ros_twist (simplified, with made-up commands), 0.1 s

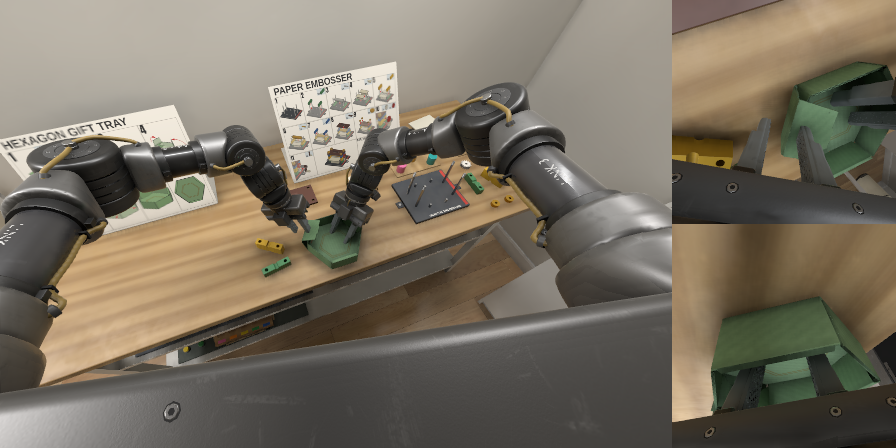R 492 -73 17, -34 38 -86, -74 -67 0, 44. L 504 39 58, -10 -29 -95, -29 -91 31, 30. Base. Camera 116 -9 680, 53 -7 -85, -14 -99 0

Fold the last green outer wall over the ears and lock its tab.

right_twist: {linear: {x: 0.000, y: 0.000, z: 0.000}, angular: {x: 0.00, y: 0.00, z: 0.00}}
right_gripper: {position: 0.044}
left_twist: {linear: {x: 0.000, y: 0.000, z: 0.000}, angular: {x: 0.00, y: 0.00, z: 0.00}}
left_gripper: {position: 0.030}
cmd_vel: {linear: {x: 0.000, y: 0.000}, angular: {z: 0.00}}
